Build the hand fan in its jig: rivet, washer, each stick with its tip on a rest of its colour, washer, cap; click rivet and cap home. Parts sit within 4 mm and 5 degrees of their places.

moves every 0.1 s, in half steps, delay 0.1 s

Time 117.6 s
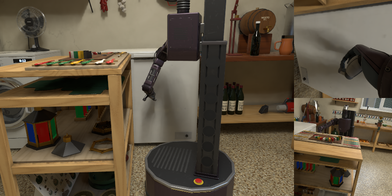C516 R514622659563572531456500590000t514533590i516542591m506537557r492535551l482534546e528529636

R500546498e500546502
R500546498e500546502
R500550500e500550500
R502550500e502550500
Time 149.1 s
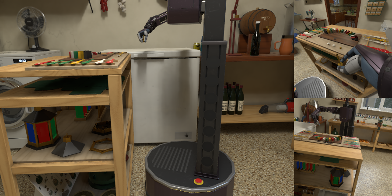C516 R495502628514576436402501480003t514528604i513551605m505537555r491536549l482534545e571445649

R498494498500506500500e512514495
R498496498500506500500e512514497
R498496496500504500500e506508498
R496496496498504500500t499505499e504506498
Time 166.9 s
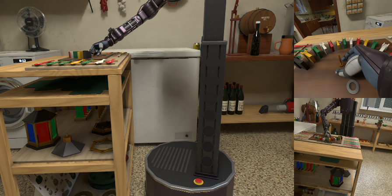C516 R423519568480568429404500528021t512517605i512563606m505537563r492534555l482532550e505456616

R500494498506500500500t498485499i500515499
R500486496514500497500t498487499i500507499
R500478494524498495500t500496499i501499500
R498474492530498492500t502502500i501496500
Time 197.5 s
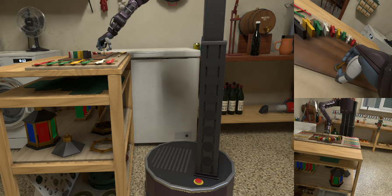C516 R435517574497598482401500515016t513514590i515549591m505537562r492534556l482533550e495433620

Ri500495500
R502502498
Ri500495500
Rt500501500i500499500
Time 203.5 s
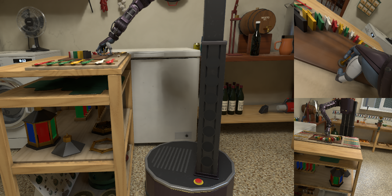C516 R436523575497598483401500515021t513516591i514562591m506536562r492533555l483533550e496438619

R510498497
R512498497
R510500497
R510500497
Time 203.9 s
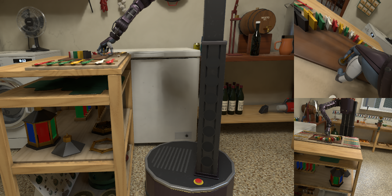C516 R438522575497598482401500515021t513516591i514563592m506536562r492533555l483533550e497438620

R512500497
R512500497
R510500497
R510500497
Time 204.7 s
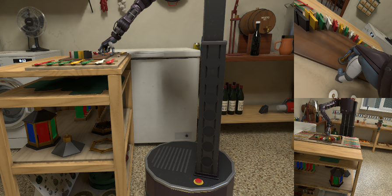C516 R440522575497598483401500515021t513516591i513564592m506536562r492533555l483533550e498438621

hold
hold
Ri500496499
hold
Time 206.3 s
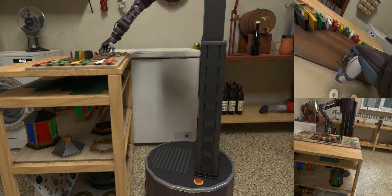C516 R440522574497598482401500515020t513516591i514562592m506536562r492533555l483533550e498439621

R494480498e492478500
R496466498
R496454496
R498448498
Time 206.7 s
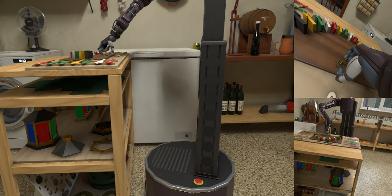C516 R439518574497598482401500515021t513516591i514563592m506536562r492533555l483533550e497434621

R500448498
R502456498
R500468498
R502482498
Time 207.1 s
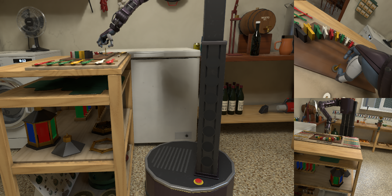C516 R438509575497598483401500515021t513516591i514563592m506536562r492533555l483533550e497428624

hold
hold
hold
R506492502500498500500t501501500i500499500
R514484505500496500500
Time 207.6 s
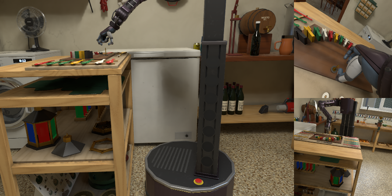C516 R438508575497598483401500515021t513516591i514563592m506536562r492533555l483533550e497427624

R527468514500492500500e518464527
R539456524502488500500
R552444531502484500500
R558436535502484500500
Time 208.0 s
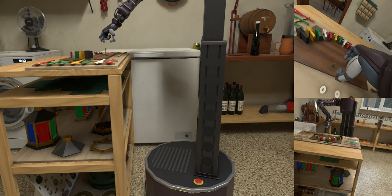C516 R444501578498599483400500509019t514517591i514562592m506536562r492533555l483533550e502419631

R556434535500484498500e565452554
R550438529500486498500
R537452520500490498500
R523468511500492500500e535480522
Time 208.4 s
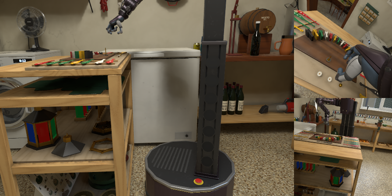C516 R455488586500599483400500499019t514517591i514562592m506536562r492533555l483533550e514411640

R510484503e521494513
Re510504505
hold
hold
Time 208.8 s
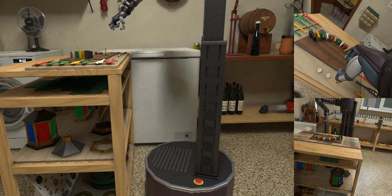C516 R456487586501599483400500497019t514517591i514562592m506536562r492533555l483533550e516411641

hold
hold
hold
R502506498
R502520498e502518500
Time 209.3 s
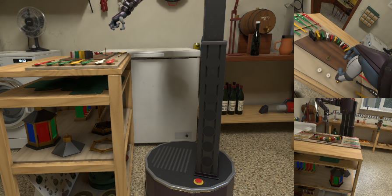C516 R456486586500599483400500497019t514517591i514562592m506536562r492533555l483533550e516411641

R500536498e500536500
R500550498e500550500
R500556498e500556500
R502556498e500556500
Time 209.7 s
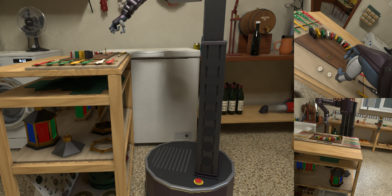C516 R456494586500599483400500497019t514517591i514562592m506536562r492533555l483533550e516419641

R502546498e502546500
R500542498e500544500
R500538498e502540500
R500542498e500544500
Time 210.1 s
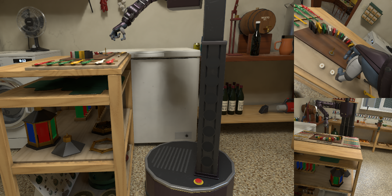C516 R456504586500599483400500497019t514517591i514562592m506536562r492533555l483533550e516428641

R502538498e502538500
R502542498e502542500
R500546496e500548500
R500548496e500550500
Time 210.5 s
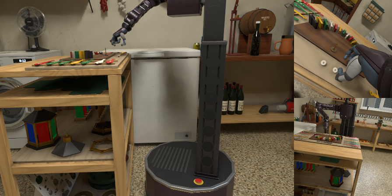C516 R456513586500599483400500497019t514517591i514562592m506536562r492533555l483533550e516437641

R500538498e502540500
R502520498e504526502
hold
hold
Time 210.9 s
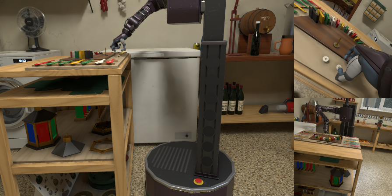C516 R456518586501599483400500497019t514517591i514562592m506536562r492533555l483533550e516443641

R500500498
hold
hold
hold
hold
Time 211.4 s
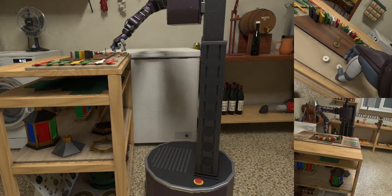C516 R456518586500599483400500497019t514517591i514562592m506536562r492533555l483533550e516443641

hold
R500514498t500504500i500495500
R500528498
R502532498500502500500t500504500i501495500
R500522498t500503500i501495500
R502512498i501495500
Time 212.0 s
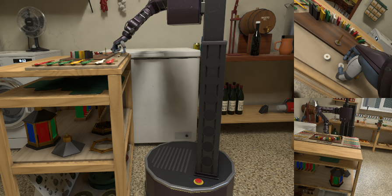C516 R456523586500598483400500498012t514522591i515556592m506536562r492533555l483533550e516447641

Rt500498500i501495500
Rt500496500i501495500
Ri500495500
R500498498i500495500
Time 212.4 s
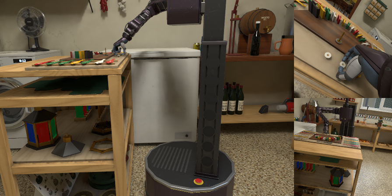C516 R456524586500598483400500498011t514520591i516550592m506536562r492533555l483533550e516447641

Ri500495500
Rt500502499i500499499
Rt500505498i501497497m500500499r499501499l500500498
Ri501497497m500500497r500500497
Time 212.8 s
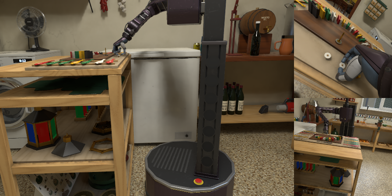C516 R456523586500598483400500498009t514521590i515547592m506536562r492534555l483533550e516447641

Rt500504499i501496498
Rm500500497l500500498
R502498500m500500497r500500498
R502492500r500500498l500500498
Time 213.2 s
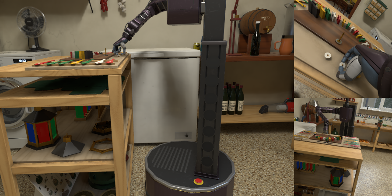C516 R456523586500598483400500498007t514523591i516547591m506536558r492533552l482533547e516447641

R500484498m500500498l500500498
R500470498
R500460496m500501498r499501499l500501499
R502458498l500501499e504460502
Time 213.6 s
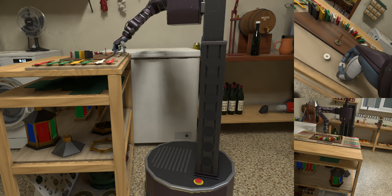C516 R456520586500599483400500498007t514523591i516547591m506536556r492533551l482533546e517444642

R502462498r500501499e504468500
R500476498r500501499l500501499
hold
hold
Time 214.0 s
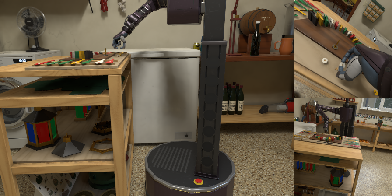C516 R456514586500599483400500498007t514523591i516547591m506537555r492535549l482534545e517439642

hold
hold
R500490496
R498482496
R483470487
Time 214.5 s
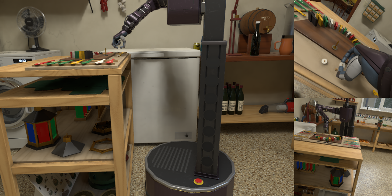C516 R456512586500599483400500498007t514523591i516547591m506537555r492535549l482534544e517438642

R467464478t500503498m500500499r500501499
R442470463
R425482454e431480450
R425496452500498500500
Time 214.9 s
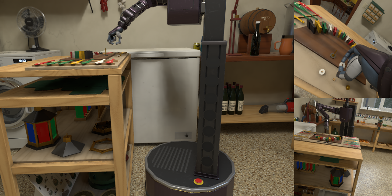C516 R444507579501599483400500498007t514523591i516547591m506537554r492536548l482534544e508434635

R438500460
R462506474
R483506487
hold
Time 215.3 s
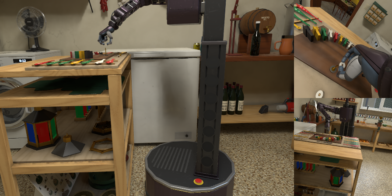C516 R437508575501598483400500497007t514523591i516547591m506537554r492536548l482534544e501434629

R500502498
hold
hold
hold
hold
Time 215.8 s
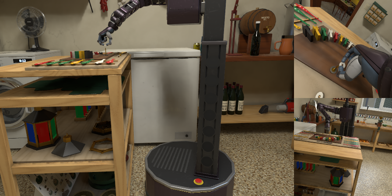C516 R437508575501598483400500497007t514523591i516547591m506537554r492536548l482534544e500435629

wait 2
R504502492
R505504486t501503497i500497499
R503506486
R502508492
R502510496
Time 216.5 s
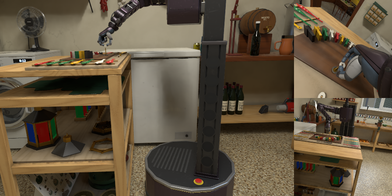C516 R438509573501598483400500497007t515523590i515548592m506537554r492536548l482534544e500436628

R502510498
R502510498
R500512498t499502498i501495498
R502518498
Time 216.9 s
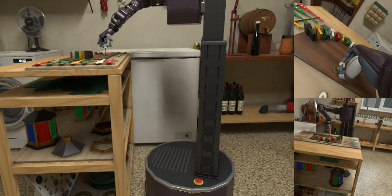C516 R438511573501598483400500497007t515524590i515549592m506537554r492536548l482534544e499438628

R502522498
R500524498
R500526498
R500526498
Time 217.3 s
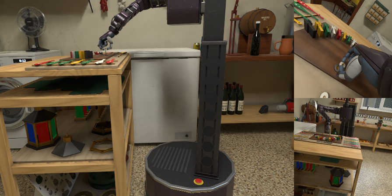C516 R438516573501598483400500497007t515524590i515549593m506537554r492536548l482534544e499442628

R502526498e496516496
R502520498
R502514498
hold
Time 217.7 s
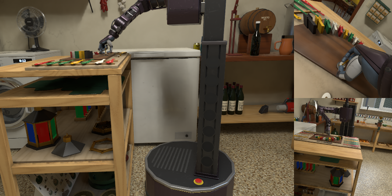C516 R438521573501598483400500497007t515524590i515549593m506537554r492536548l482534544e498444628

hold
hold
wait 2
Rt500501500i501497499
Rt500500501i500499500
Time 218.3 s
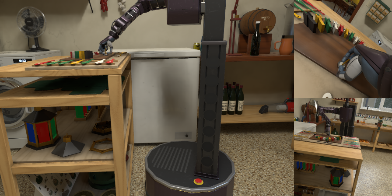C516 R438521574501598483400500497007t515524590i515549593m506537554r492536548l482534544e498445628

Rt500498500i500502500
Rt499495499i499505499
Rt499490500i498515499m500500502r500500501l500500501
Rt499490501i498516499m500499505
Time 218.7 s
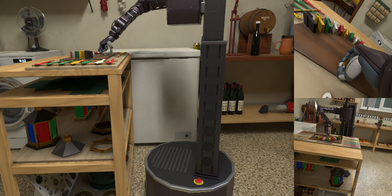C516 R438521574501598483400500497018t514517590i514558592m506537555r492536549l482534545e498445628

Rt499495500i498511499m500500505r500497503l501498503
Rm500500505r500498504l501498503
Ri500501500m499500504r500499502l500499502
Rr500500502l500500501
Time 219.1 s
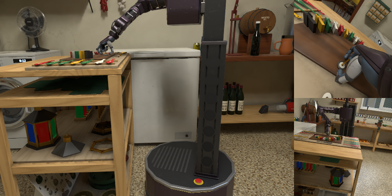C516 R438521574501598483400500497025t513514590i513565591m505537561r492534552l482533548e498445628

Rr500500502l500500501
Rm500500501
Rr500500502l500500501
Rl500500502
hold
Rr500500501
R500496498
R502488498
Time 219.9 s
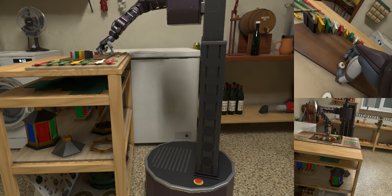C516 R438521574501598483400500497025t513514590i513565592m505537562r492534555l482533550e498444628

R502472498
R502454498
R500442498
R500440498e506448500
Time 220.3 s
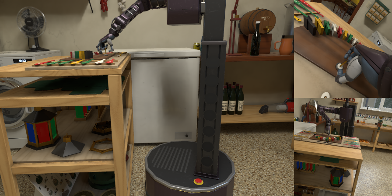C516 R438514574500598483400500497025t513514590i513565592m505537562r492534556l482533550e499439628

R501448510e512452505
R504462530
R506478562
R507490592e555500545
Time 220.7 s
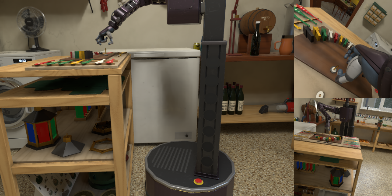C516 R438506577500598483400500497025t513514590i513565592m505537562r492534556l482533550e503432631

R507496618e569514554
R510500630e571522552
R510500636e571524546
R510498636e562520536
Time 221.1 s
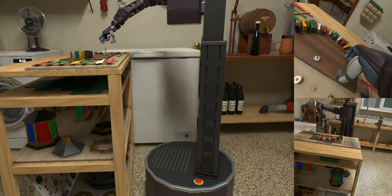C516 R439505600501598482400500497025t513514590i513565592m505537562r492534556l482533550e517435641

R510498638502500500500
R510498636
R510500634
R510502636
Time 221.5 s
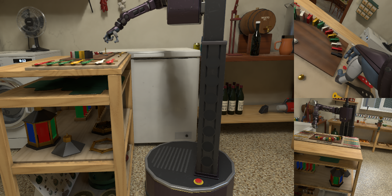C516 R441505630501598482400500497025t513514590i513565592m505537562r492534556l482533550e526440646

R509512628
R509528616
R505544592
R504554564
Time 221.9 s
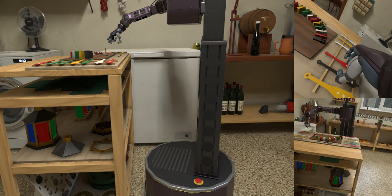C516 R442509651501598482400500497025t513514590i513565592m505537562r492534556l482533550e526449646

R502552534
R503538514
R502520502
R502508498
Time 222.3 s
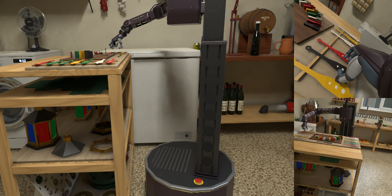C516 R442518658501598483400500497025t513514590i513565592m505537562r492534556l482533550e524455644

hold
hold
hold
hold
hold
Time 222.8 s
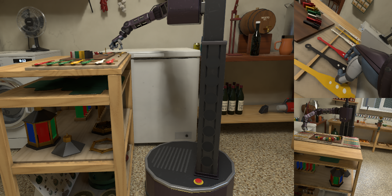C516 R442519658500599483400500497025t513514590i513565592m505537562r492534556l482533550e524455644

R502496498
hold
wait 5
R500512496500502500500t501504500i501495500
R498526496e490508493
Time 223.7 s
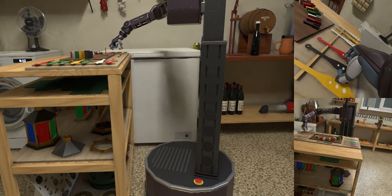C516 R442519658500599483400500497024t513514590i514565592m505537562r492534556l482533550e524455644

R498530494i501495500e488512493
R500520496i500495500
R502510498t500501500i500495500
Rt500502500i500495500
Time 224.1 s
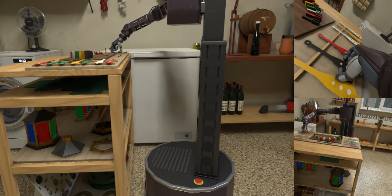C516 R442524658500599483400500498017t514518590i514558592m505537562r492534556l482533550e522457643

Rt500503500i500495500
Rt501504500i501495500
Rt500502500i500497500
Ri500498499m500500499r500500499l501500499
Rm500500498r500500498l501500498
